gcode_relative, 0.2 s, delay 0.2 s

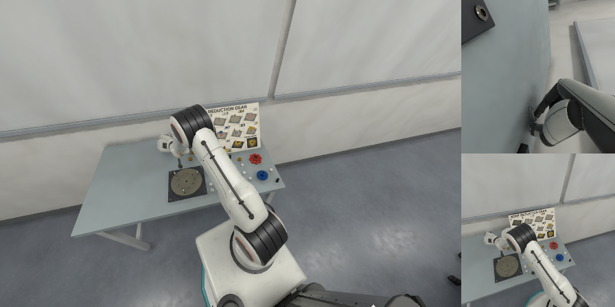R 837 135 18, 67 -37 -64, 51 86 3, 2, tips 21 49 176, 23 82 178, 9 62 98, -14 57 87, -30 57 78. Camera 10 121 804, 56 -30 -77, -47 -88 0

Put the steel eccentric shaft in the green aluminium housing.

G91 G1 X0.4 Y-0.5 Z8.8 A0.0 B0.0 C0.0 S0.0
M100 (middle) 0.0 0.1 -2.3
M100 (ring) -0.9 0.6 -2.4
M100 (little) 0.1 0.2 -0.9
